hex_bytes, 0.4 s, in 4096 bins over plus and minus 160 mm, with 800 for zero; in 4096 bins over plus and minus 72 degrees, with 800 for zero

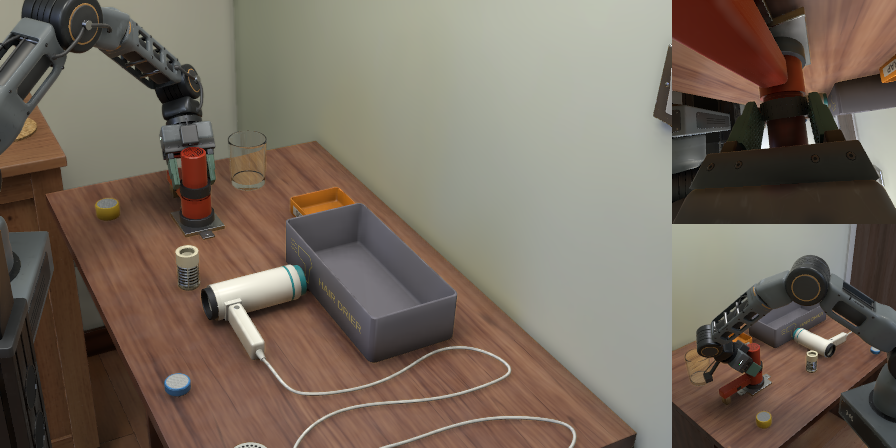R -248 832 1543, 21 75 -63, 95 0 31, 56. Base. Camera 919, 1 51 86, 100 -3 0

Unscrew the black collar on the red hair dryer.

7D879E8095397FB4E372E800800800
